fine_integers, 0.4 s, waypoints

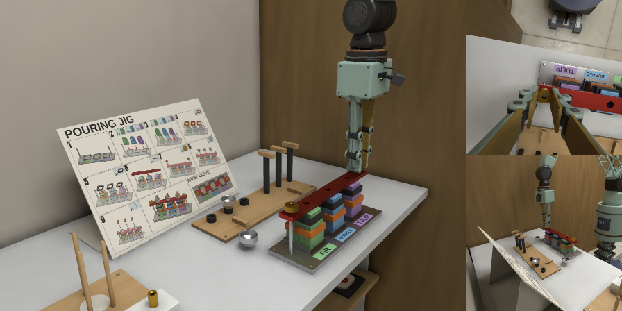R 703 -130 137, 0 0 -100, -3 100 0, 25. Camera 323 697 456, 66 -68 -32, -72 -69 -3
70307,-13006,13707,504,-31398,-28,2507

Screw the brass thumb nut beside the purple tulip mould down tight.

70307,-12996,13707,500,-31403,-30,3635
